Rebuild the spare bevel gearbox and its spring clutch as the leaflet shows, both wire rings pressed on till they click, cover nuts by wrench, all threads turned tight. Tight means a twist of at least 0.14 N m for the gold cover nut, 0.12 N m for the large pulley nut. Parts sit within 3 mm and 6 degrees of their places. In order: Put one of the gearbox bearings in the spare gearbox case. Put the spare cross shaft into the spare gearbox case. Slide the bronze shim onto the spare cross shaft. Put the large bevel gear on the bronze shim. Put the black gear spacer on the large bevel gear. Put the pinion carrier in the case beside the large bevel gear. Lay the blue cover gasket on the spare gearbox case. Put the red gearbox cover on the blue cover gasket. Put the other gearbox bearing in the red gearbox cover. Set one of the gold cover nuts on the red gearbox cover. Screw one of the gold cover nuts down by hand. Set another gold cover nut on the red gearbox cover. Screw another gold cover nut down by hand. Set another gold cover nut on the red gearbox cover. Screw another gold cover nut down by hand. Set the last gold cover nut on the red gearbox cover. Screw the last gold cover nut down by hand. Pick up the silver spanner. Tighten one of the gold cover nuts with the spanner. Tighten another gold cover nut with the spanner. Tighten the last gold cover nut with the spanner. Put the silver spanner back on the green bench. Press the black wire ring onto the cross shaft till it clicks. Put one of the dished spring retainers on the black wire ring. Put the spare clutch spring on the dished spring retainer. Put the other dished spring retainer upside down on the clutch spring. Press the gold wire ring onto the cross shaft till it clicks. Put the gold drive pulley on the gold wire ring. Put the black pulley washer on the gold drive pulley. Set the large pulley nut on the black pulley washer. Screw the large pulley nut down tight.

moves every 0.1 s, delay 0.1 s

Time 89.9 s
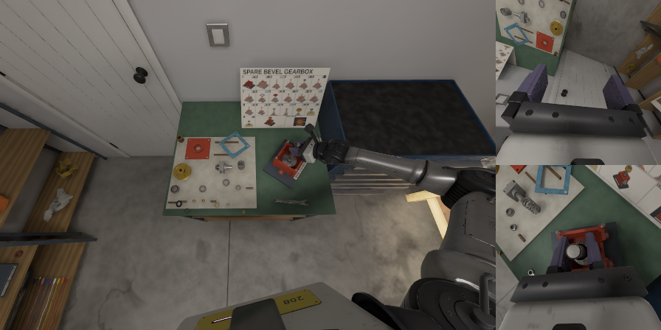C568 R549662336439566544558500581026e635595271 L385549295500600500402500479094e379503213 E488568

R500533500e490515504
R500528500e491512504
R500522500
R501513500
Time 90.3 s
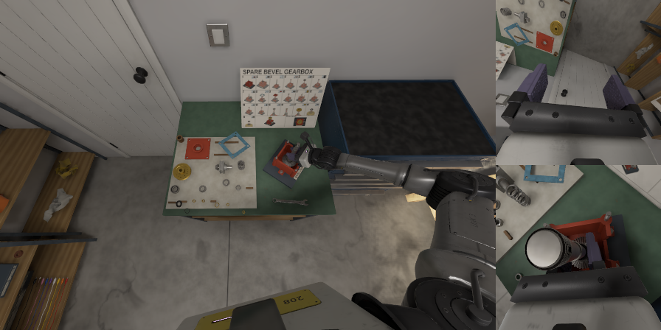C568 R549674336439566544558500581026e631600272 L385548295500600500402500479094e379503213 E488568

hold
hold
hold
R500499500500500500510
hold
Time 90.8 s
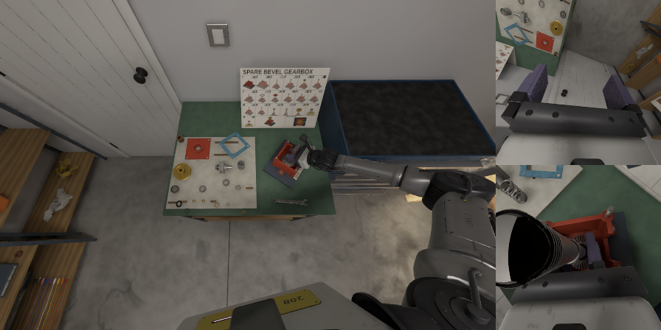C568 R549675336439566544558500581026e630601272 L385549295500600500402500479094e379503213 E488568

hold
hold
hold
hold
hold
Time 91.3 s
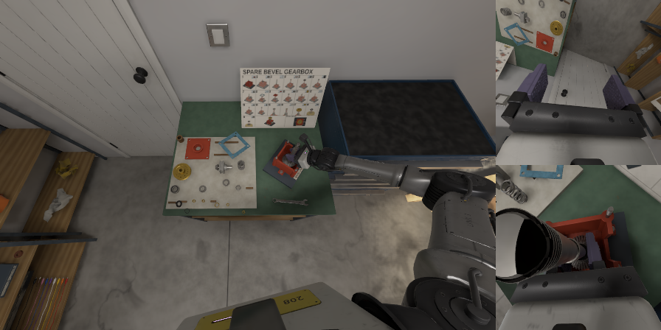C568 R549675336439566544558500581035e631601272 L385549295500600500402500479094e379503213 E488568

hold
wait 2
R500487500
R500472500
R501459501
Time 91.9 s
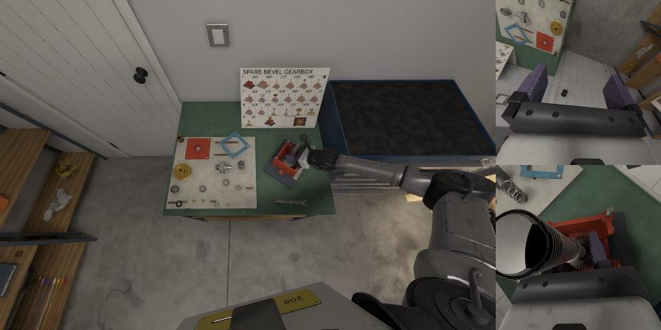C568 R549672336439566544559500581036e632598272 L385549295500600500402500479094e379503213 E488568

R501456500
R500453500
R499453500e510475499
R499453500
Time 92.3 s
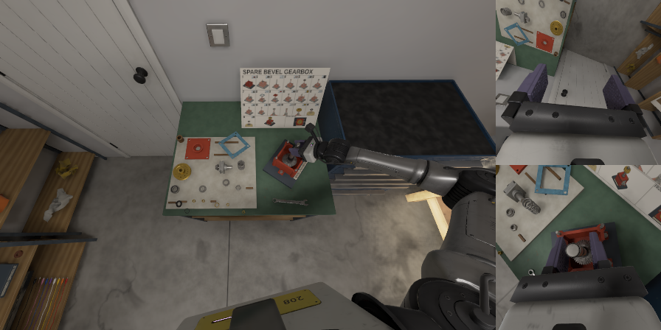C568 R549653336439566544559500581036e637589270 L385549295500600500402500479094e379503213 E488568

R499455500500501500500
R494460499498506499500
R486467499496512498529
R478484499494520496500
